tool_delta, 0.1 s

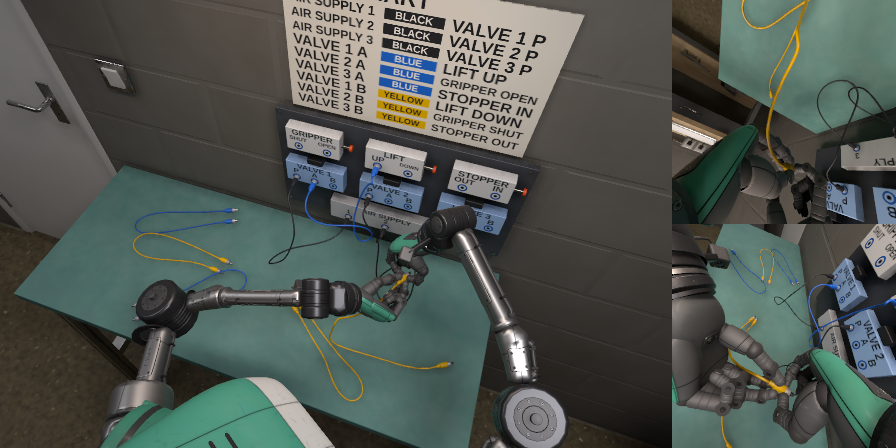R 145 878 500, 11 95 -31, -63 30 71, 1, tips 17 35 106, 19 57 107, 6 46 62, -10 43 56, -22 42 51. L 126 862 488, 71 8 70, -37 -81 47, 4, tips 15 -39 124, 24 -58 126, 7 -57 125, -10 -40 59, -21 -39 54. Base. Camera 1104, -1 80 59, 100 1 0

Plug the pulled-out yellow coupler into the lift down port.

R500500500500500500499t501506498i501494497m500500500r500500500l501500500 L500500500500500500496t501484494i498510496m499508497r500500499l500499498
